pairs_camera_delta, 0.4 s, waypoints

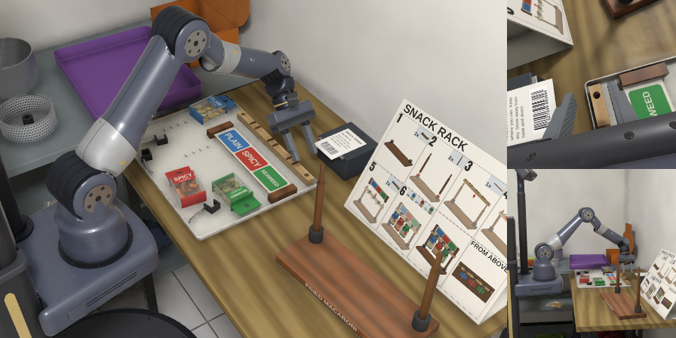R 127 -40 1597, 35 93 10, -84 36 -40, 43. Base. Camera 1121, 0 -75 -67

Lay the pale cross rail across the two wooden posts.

position x=+0 y=+42 z=+37 rotation rx=-0.1 ry=-0.7 rz=+0.1 | base forward=+0 left=+0 turn_left=+0.0
